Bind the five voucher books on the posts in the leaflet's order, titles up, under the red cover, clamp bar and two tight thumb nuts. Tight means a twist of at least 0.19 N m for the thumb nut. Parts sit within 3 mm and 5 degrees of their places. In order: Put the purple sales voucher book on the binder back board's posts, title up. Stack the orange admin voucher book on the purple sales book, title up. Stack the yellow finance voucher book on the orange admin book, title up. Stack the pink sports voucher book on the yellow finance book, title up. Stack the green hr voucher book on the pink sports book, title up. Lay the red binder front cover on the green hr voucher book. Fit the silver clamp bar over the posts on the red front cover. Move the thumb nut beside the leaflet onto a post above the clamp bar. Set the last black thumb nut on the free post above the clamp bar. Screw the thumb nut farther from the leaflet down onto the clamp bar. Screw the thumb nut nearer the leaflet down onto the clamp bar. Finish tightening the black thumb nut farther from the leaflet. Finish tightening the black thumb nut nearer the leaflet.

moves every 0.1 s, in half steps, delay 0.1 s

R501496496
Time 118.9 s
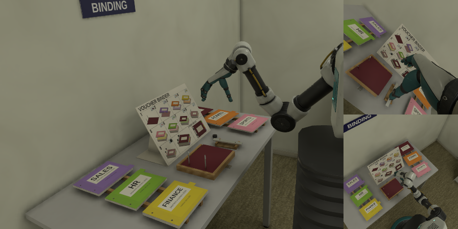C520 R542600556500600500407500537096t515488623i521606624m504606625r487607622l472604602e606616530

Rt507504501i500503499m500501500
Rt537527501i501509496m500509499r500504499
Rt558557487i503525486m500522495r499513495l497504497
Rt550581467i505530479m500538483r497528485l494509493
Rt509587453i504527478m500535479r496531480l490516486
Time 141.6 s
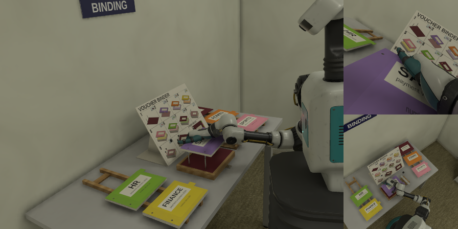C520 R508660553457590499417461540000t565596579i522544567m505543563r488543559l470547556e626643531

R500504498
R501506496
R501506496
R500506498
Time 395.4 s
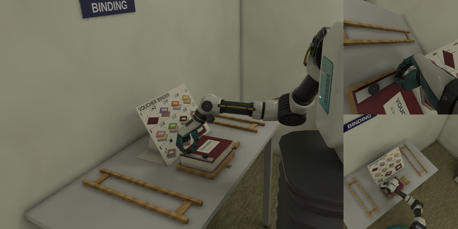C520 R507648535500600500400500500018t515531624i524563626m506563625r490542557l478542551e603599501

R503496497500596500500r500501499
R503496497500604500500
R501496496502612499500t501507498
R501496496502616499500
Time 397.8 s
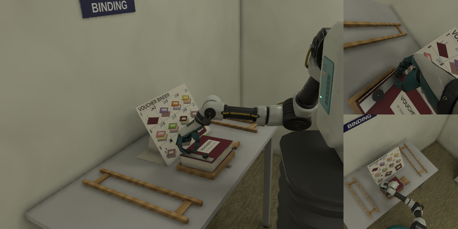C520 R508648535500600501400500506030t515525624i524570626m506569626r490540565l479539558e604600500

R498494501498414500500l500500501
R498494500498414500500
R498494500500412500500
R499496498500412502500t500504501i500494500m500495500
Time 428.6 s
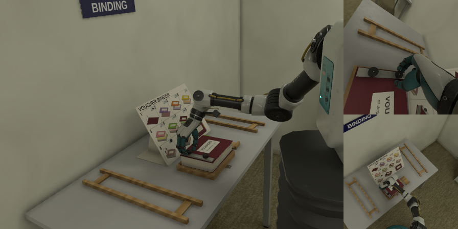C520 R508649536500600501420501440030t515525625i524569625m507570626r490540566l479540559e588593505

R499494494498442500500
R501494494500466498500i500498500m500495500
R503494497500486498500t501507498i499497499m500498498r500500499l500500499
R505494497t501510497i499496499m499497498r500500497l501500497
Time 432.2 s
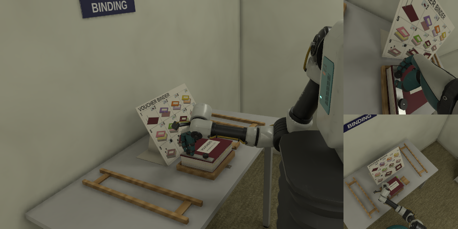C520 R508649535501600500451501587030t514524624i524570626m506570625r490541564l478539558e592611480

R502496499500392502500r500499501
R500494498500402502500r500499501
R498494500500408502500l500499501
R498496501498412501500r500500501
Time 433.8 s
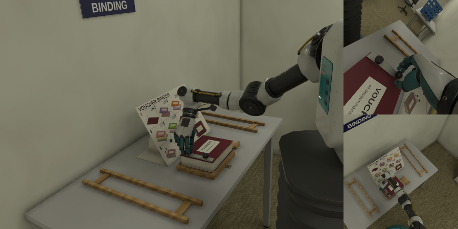C520 R507648536500600500455500411030t515524624i524570626m506570625r490540566l479539560e569585503

R499498496502502500500t500507500i500492500m500493500
Rt500504499i500497499m500498499
R501498496t501516496i499492498m500493498r500500498l500501498
Rt500504500i500499500m500495500r499500500l500501500
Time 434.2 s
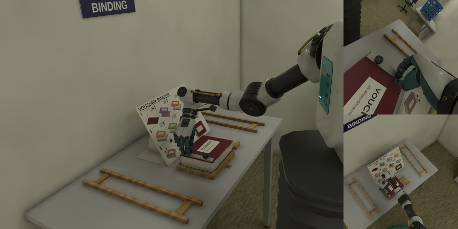C520 R507649535500600500454500411022t515529624i524566626m506565625r490540566l479539560e570586503

Rt500497501i500501501m500497501
Rt501508498i499495499m500497499r500500499l501500500
Rt502523491i498488496m499491495r500500497l501500497
R502498499500502500500t502521493i499490497m499492496
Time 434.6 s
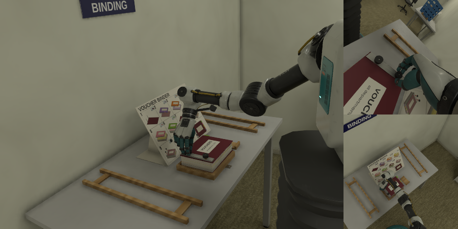C520 R507649535500600500454500411020t515530624i523566626m506564626r490540566l479540560e569585503

R502496499500506500500t503520493i499490497m500492496r500500497
R501496496500514500500t503521492m500491496r500500497l501500498
R502496499502540500500t503523491i498489496m500490495l501500498
R502496499502564500500t504526489i498487496m499489495r500500497l500500498
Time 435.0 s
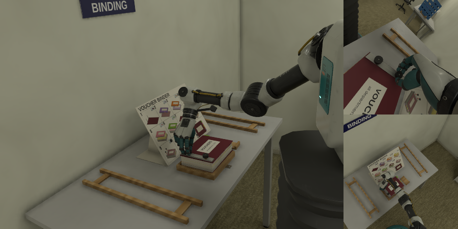C520 R507649536500600500450500414017t515532623i524564625m506563624r490540562l479540556e571586503

R505496495500578502500t505529487i497484494m499488495l500500498
R503496495500582502500t506530486i497483494m500487494r500501497l500500498
R503496495500582502500l500501498
R501496494500584500500t508529487r500501498l500501498
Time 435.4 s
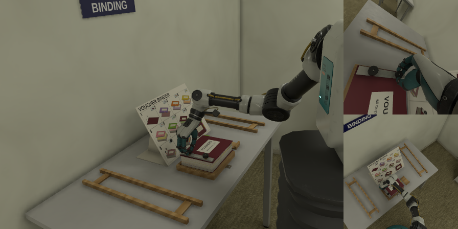C520 R507649536500600500414501449015t512534623i524565625m505563624r490540559l479540554e591594505

R501496494502584500500
R501496494502584500500t511529486r500501499l500501499
R501496496501584502500
R501496496501580502500
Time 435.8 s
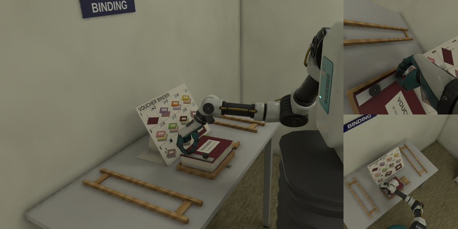C520 R508649535500600500400500505014t510534623i524564625m507563624r490541557l478541552e603600500

R499494496502554500500t512529486r500501499
hold
R499494498500506498500
hold
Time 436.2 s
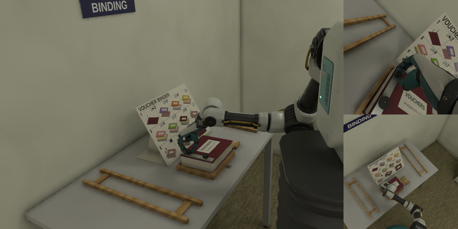C520 R508649535499600500409499542015t511534623i525564625m507563624r490542556l478541551e604605493

Rt513529486m499485493r499501500
R499494498500506498500
R499494498500516498500
R499494498500526500500t513530486
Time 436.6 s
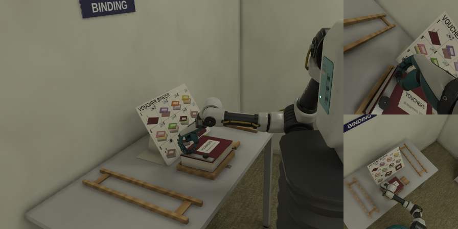C520 R508649535500600500410500544015t512534623i525564625m507563624r490543556l478541551e603605492

R500494498500530500500
R499494496500530500500
R499496498502530499500
R499496498502530499500
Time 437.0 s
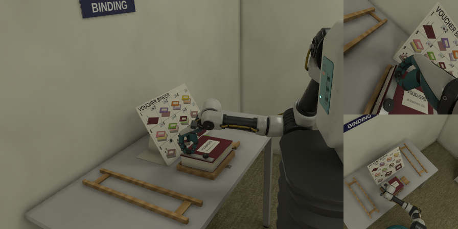C520 R508649535500600500420500560015t513534623i525564625m507562624r489543556l478541551e601608489

R499494498500530498500t513531485m498487494
R499496498500526500500
R498496500500516500500
hold
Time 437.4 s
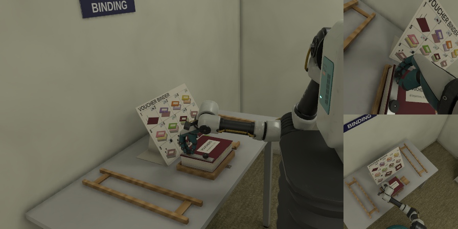C520 R508649535500600500433500574014t514533623i525564625m505561623r489543556l478541551e598610484

hold
Ri496482493m500490495
R499494498500510498500
R499494498500522498500
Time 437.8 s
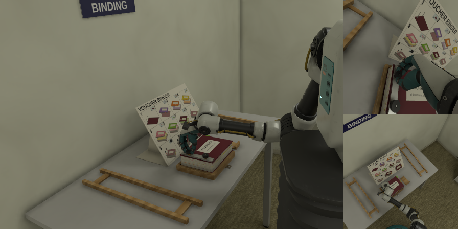C520 R508649535500600500435500576014t515533623i524565625m505560623r489543556l478541551e597610484

R499496498502530499500
R499496498502532500500
R499494498500532500500
R500494500500530500500
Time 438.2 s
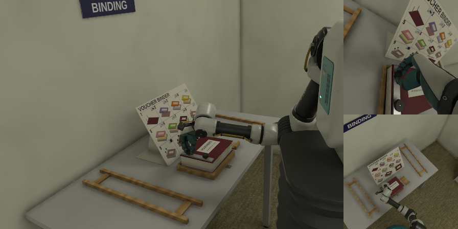C520 R508649535500600500449500586014t515534623i524565625m505560623r489543556l478541551e594611480

R500494500500520498500
Ri497480493m501494497
hold
hold
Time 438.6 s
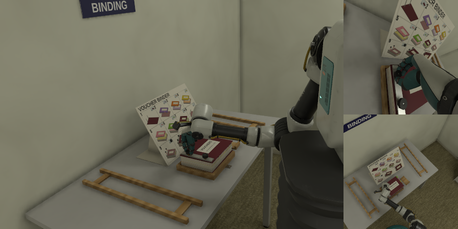C520 R508649535500600500461500592013t516534623i524566625m505558622r489543556l478541551e591611478

R499496498
Rt505517494i497488497m500497499
Rt500502500i500499500m500499500
R499496498500502500500t500498500i500502500m500502500
Rt500496500i500504500m500504500
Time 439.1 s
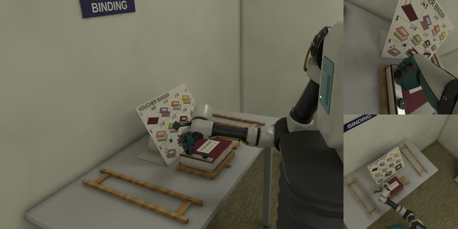C520 R508649535500600500461500592015t515533624i525567626m506559623r489543556l478541551e590611478

Rt501493500i499505500m500507501r500499502l500500501
Rt500492501m500509502r500498503
Rt500495501i499499500m501509502r501497505l501498505
Rm501504502r500499506l501499503
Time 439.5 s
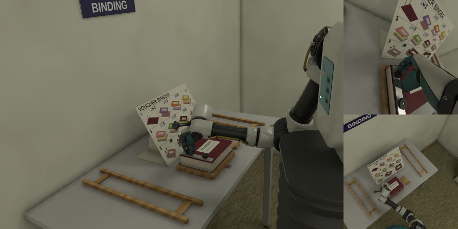C520 R508649535500600500462500592030t516525624i524572626m506567624r490541558l478541552e590611478

R502496499500492500500l501498504
R500496498500472500500m500499500r500500504l501498503
R500498498500448500500r500500502l501499503
R500496498500424500500r500500502
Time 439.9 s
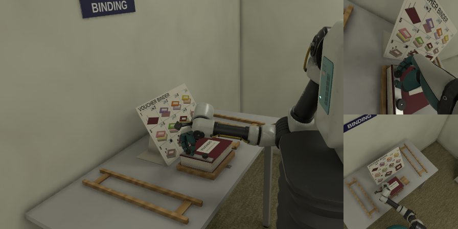C520 R508649535500600500450500587031t515524624i524570626m506570625r490540564l479538558e592611479

R502496499500408500500
R502496499500402500500l500500501
R500496498498402500500
R500496498498406501500
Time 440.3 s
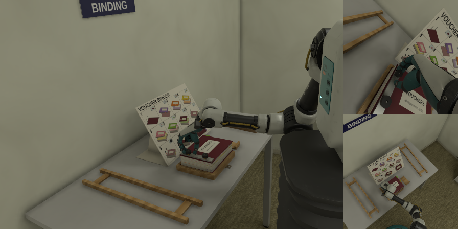C520 R508649535501600501408501540031t515524624i524570626m506569625r490541566l479539559e602606491

R500494498498408501500i500498499
R500494498498410501500
R499494498498412500500
R499496496500426502500m500499500
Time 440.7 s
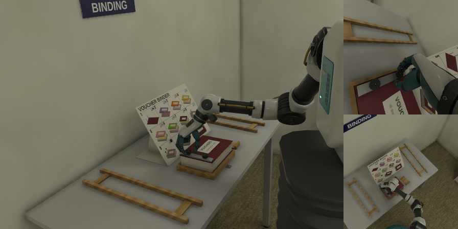C520 R508649535501600501403501477030t515524624i524569625m506570625r490541566l479539559e601597503

R499492496500444502500t500498500i500502500m500501500
R503484497498470500500
R503472497500488500500
R510464494500490500500
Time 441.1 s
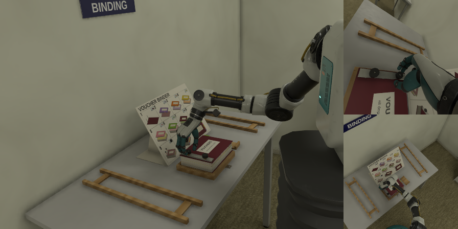C520 R508647535500600500416500446033t515523624i524571625m506571625r490541566l479539559e592594505

R517462488500484500500
R525472479500476500500
R533488473500468500500
R536496470498464500500
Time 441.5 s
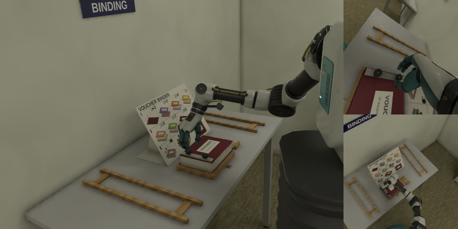C520 R512641532500600501424500435034t515522624i524571625m506571625r490541566l479539559e595591508

R538496472500462500500
R538498472500462498500
R536500471500464498500
R528510476498472500500
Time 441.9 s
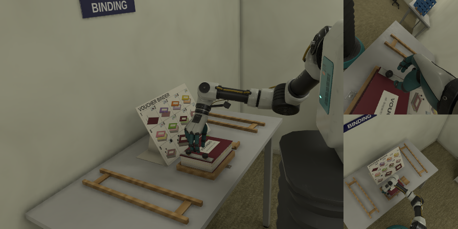C520 R519642527500600501444501417034t515522624i524571625m506571625r490541566l479539559e599590509

R520524484498482500500
R511532490498490500500
R503526495500496500500
R500514498
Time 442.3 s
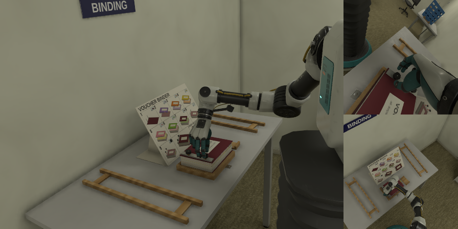C520 R523647524500600500455500411034t515522624i524571625m506571625r490541566l479539559e599592508

hold
hold
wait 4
R498498500
hold
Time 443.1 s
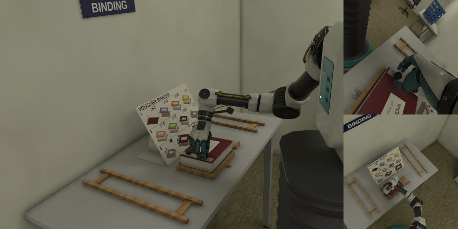C520 R523648524500600500455500411034t515522624i524571625m506571625r490541566l479539559e598593507

hold
hold
R502496500t500512500i500489500m500488500
R503496503
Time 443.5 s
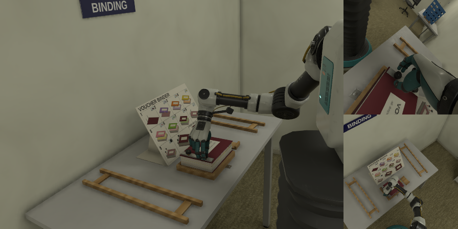C520 R522649524500600500455500411033t515523624i524571625m506571625r490541566l479539559e598593507

Rt500508500i500492500m500493500
Rt501507497i499497498m500499498r500500499l500501499
Rt502521492i498490496m499493495r500500497l500501498
R502498499500502500500t503528488i497486494m499489494l501500497
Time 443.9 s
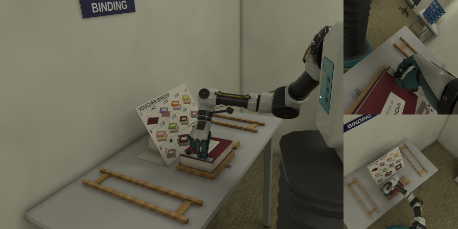C520 R523649525500600500455500411018t515531624i524565625m506562625r490541565l479539559e598593507

Rt502520492i498487496m500492496r500500497l501501497
Rt503521492i498485495m500491496r500500497
R501494496500504500500m500491497l500500498
R501494496500512500500r500500497l500500498
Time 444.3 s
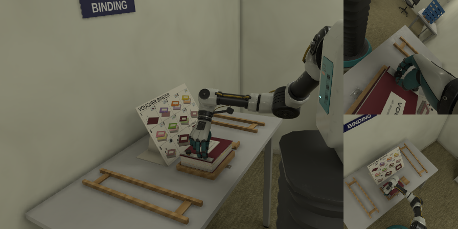C520 R523649525500600500454500411015t514533623i524565625m506561624r490541561l479540555e598593507

R502496499500526500500
R502496499502536500500t504522492r500501497l500501498
R502496499502542500500t505523491i497485495m500490496r500501497l500501498
R502496499500544500500t507526489i497484495m500488495l500501498
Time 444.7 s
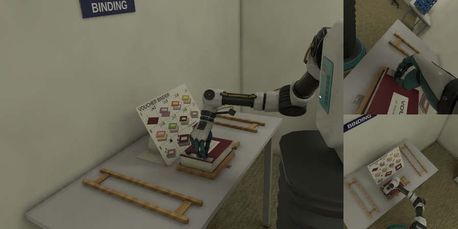C520 R523649525500600500438500422015t512533623i525564625m506561624r490541558l478541553e604592508

R502496499500546500500t509530487i496482494m499486494r500501498
R500496498500544500500t510531486i496482493m499485493l500501499
R500496498502544500500i496481493r500501499
R500496498502544500500m500487493r499501499
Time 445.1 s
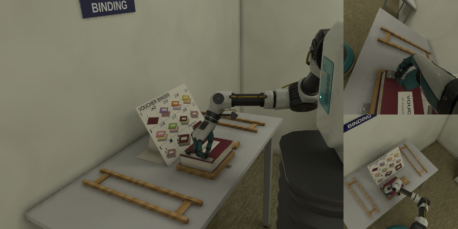C520 R523649525500600500416500445014t512533623i524564625m505560624r490542556l478542551e614589510

R501496496500544500500
R501496496500542500500
R500496498500528500500t511532485m500487494
hold
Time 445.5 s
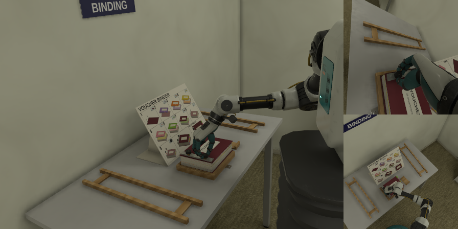C520 R523649525500600500404500472014t511533623i524564625m506561624r489543556l478542551e621588509

hold
hold
R499496496502506500500
R499496496502518500500
R501496496500528500500t512532485
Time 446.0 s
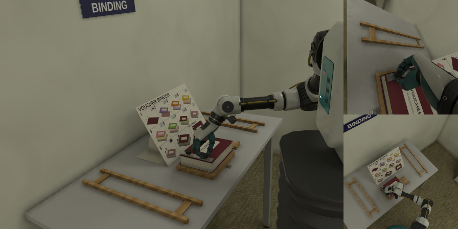C520 R523649525500600500403500475014t512533623i524564625m506561624r489543556l478542551e622589509

R501496496500530500500
R499496496500530500500
R499496496500530500500
R499496498502532500500
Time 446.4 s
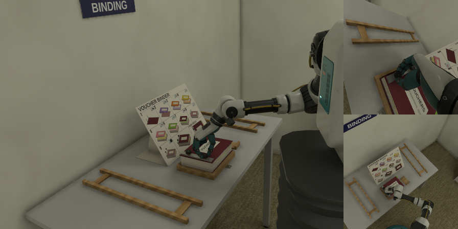C520 R523649525500600500400500494014t512533623i524564625m506561624r489543556l478542551e624591506

R499496498502532500500t513531485m499487494
R499496498500524500500
R499496498500512500500
hold
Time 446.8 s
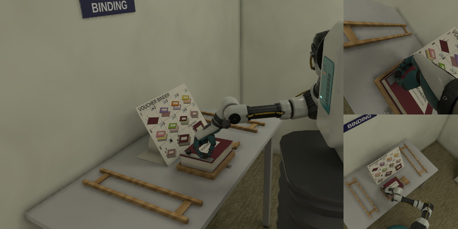C520 R524649525500600500401500513014t513533623i524564625m506560624r489543556l478542551e625594503

hold
R497496497500504500500
R497496497500514500500
R499496498500524500500
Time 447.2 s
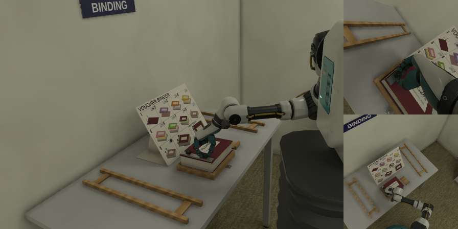C520 R524649525500600500401500515014t513533623i524564625m506560624r489543556l478542551e625595502

R499496498500528500500
R499496498500530500500
R499496498500530500500t513531485i497480492m500489495
R499496498500532500500
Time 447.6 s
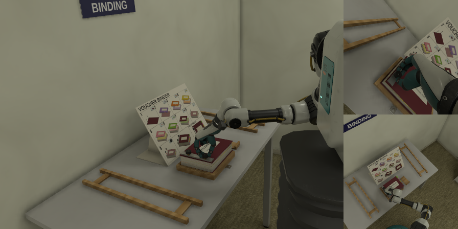C520 R524649525500600500405500532014t513533623i524564625m506559624r489543556l478542551e625598498

R497496497500532500500
R497496497500530500500
R497496497500520500500t514530486m499490495
hold
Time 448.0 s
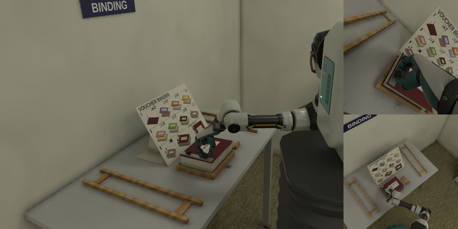C520 R524649525499600500414500551013t513533623i526564625m506559624r489543556l478542551e623603492

hold
R499498498500500500500t514529487m500492496
hold
hold
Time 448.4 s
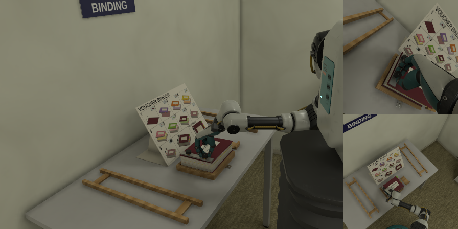C520 R524649525499600500416500554013t514533623i526564625m506559624r489543556l478542551e623604491

hold
R497496497t513525489i495482493m500493497
R496496499500502498500t506511497i498493498m500497499
Rt500499500i500501500m500501500
Rt500498500i501503500m500503500
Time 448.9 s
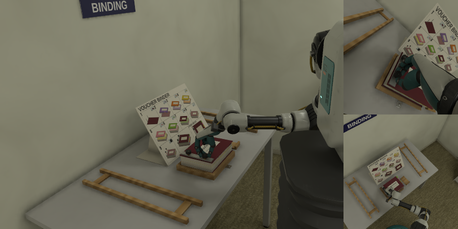C520 R524649525500600500416500554015t513532624i525565625m506559624r489543556l478542551e623604491

R499496498500502500500t500496500i501505500m500505500
Rt502493500i499507500m500509500r500499504l501498502
R499498498t502493500i499502500m500508501r500499503l500499503
R499498498500498498500t502496500i498500500r500498507l501498506
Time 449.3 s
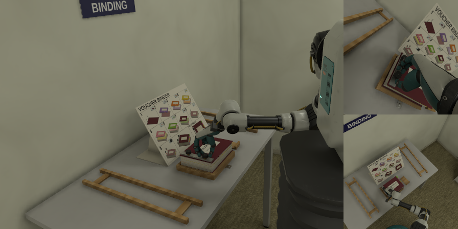C520 R524648525500600500416500554028t514526624i525571625m506566624r490542558l478541552e623604491

R500498498502482500500t501499501i499498500r500499504l500499504
R500498500502460500500
R500498500500436500500t500501500r500500502l500500502
R500498500498418500500t500501500
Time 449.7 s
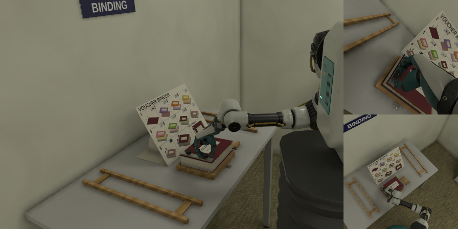C520 R524648525500600500410500543031t515523625i524569625m506569625r490541562l478540556e624601495

R500496500500414500500r500500502
R498496500500416500500r500500502l501500501
R499496498500420500500l501500501
R499496498498420500500
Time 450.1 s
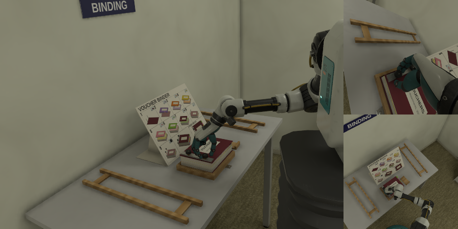C520 R524649525500600501402501480030t515524625i524569625m506570625r490540565l478540559e624590508

R499496498498416500500
R499496498498412500500
R499496496498414500500
R499496496498430500500
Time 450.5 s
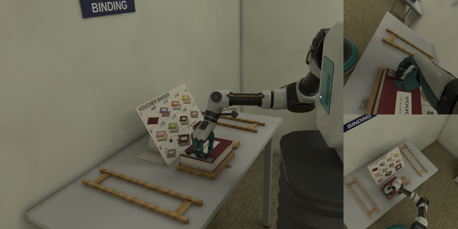C520 R524649525500600500431500428030t515524625i524570625m506570625r490540566l479540559e611590510

R499496496500450500500
R501496496500474500500
hold
hold
